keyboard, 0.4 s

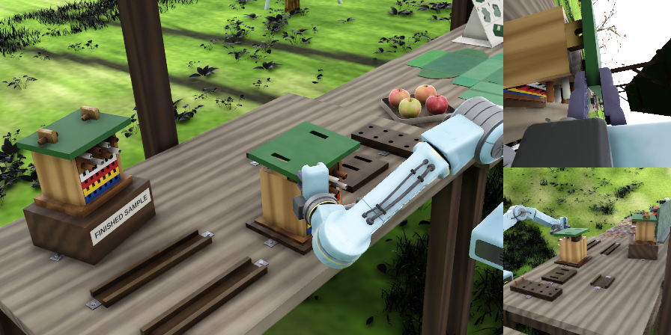R 57 596 1030, -26 -4 96, 2 -100 -4, 14. Base. Camera 771, -4 47 88, 100 8 0

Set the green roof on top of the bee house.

> f9 x14
